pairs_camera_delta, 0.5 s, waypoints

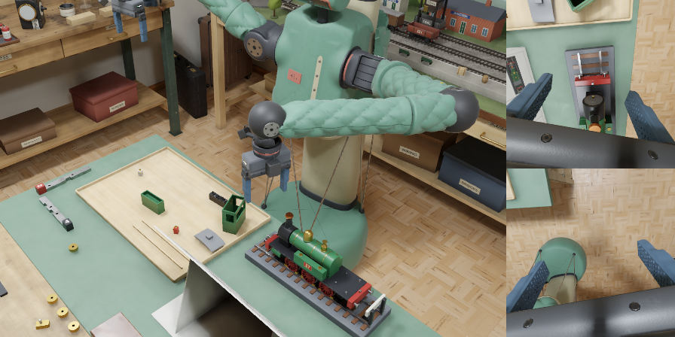R -411 -458 1810, 0 80 60, -79 -37 49, 110. L 31 57 1336, 0 80 60, 89 -26 36, 90. Base. Camera 1047, 1 -80 -60

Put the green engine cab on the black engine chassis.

R: position x=+0 y=+0 z=+0 | L: position x=-66 y=-4 z=+82 rotation rx=+0.2 ry=-27.4 rz=-20.1 grip=+2 | base forward=+0 left=+0 turn_left=+0.0
